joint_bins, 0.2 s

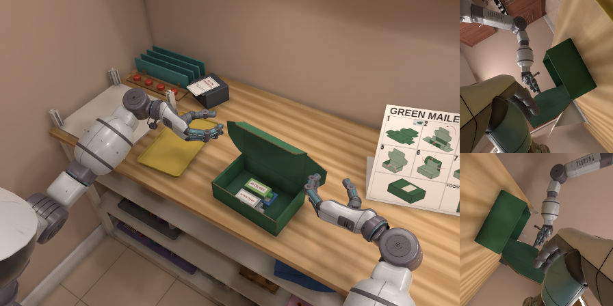R joints 53 29 -8 92 105 -67 -148, 821 -180 978, 83 54 -11, -55 84 0, 58, tips 21 19 153, 30 97 155, 6 98 155. L joints 56 30 -5 84 111 -75 -153, 833 235 980, 80 -60 -10, 60 80 0, 58, tips 21 -18 153, 30 -97 155, 6 -98 154. Torso joints 438. Base. Camera 171 -375 1770, 53 44 -72, 61 -79 -4

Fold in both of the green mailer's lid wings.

132 122 121 128 122 132 131 118 128 128 128 128 128 128 128 128 128 130 124 121 131 125 134 130 118 128 127 128 128 128 128 128 128 128 128 128 128 128
